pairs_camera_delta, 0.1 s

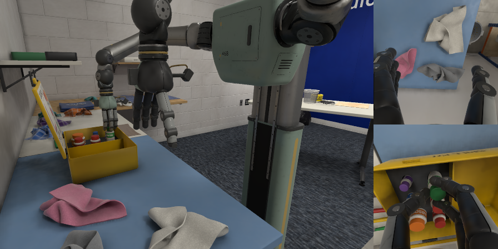R -364 11 998, 3 98 19, 51 15 -84, 23, tips 0 -18 145, 23 -1 144, 0 23 147, -23 -1 144. L -66 11 467, 0 96 27, 51 23 -83, 126, tips 0 76 145, 23 -74 147, 0 -74 147, -23 -74 147. Base. Camera 412, 1 -96 -28

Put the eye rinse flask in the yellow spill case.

R: position x=+1 y=+5 z=+2 rotation rx=+0.0 ry=+0.0 rz=+0.1 grip=-15 thumb thumb_x=+0 thumb_y=+9 thumb_z=-3 index index_x=+0 index_y=+0 index_z=+0 middle middle_x=+0 middle_y=-14 middle_z=-4 | base forward=+0 left=+0 turn_left=+0.0
